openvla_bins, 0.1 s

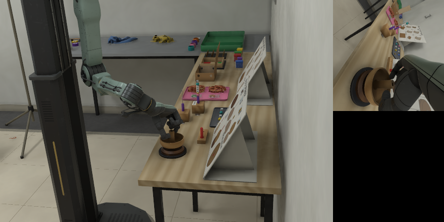R 30 100 1685, 48 87 8, 52 -36 77, 23, tips 22 27 129, 23 85 131, 8 52 86, -13 50 76. Camera 1621, -6 -92 -39

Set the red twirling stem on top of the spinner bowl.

128 125 127 128 128 128 49 128 128 128 128 128 128 128 128 128 128 128 128
